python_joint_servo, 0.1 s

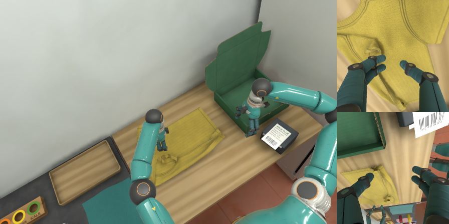R joints 95 92 -45 108 -66 94 55, 465 -286 149, 1 25 -97, -98 18 4, 84, tips 0 -52 146, 12 50 147, -12 50 147. L joints 128 32 -89 50 -74 89 13, 644 42 80, 1 0 -100, 85 -52 0, 30, tips 0 24 146, 12 -23 147, -12 -23 147. Torso joints 365. Base. Camera 76 184 1189, 52 -19 -83, -54 -83 -15
right.servo_j([1.663, 1.614, -0.788, 1.890, -1.146, 1.635, 0.967])
right.gripper.move(0.084)
right.move_thumb(0.000, -0.052, 0.146)
right.move_index(0.012, 0.050, 0.147)
right.move_middle(-0.012, 0.050, 0.147)
left.servo_j([2.231, 0.567, -1.548, 0.874, -1.290, 1.552, 0.224])
left.gripper.move(0.030)
left.move_thumb(0.000, 0.024, 0.146)
left.move_index(0.012, -0.023, 0.147)
left.move_middle(-0.012, -0.023, 0.147)
torso.move(0.365)
base.move(0.000, 0.000, 0.000)

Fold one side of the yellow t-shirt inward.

right.servo_j([1.804, 1.572, -0.936, 1.887, -1.151, 1.633, 0.970])
right.gripper.move(0.085)
right.move_thumb(0.000, -0.051, 0.146)
left.servo_j([2.229, 0.567, -1.548, 0.873, -1.290, 1.550, 0.223])
torso.move(0.366)
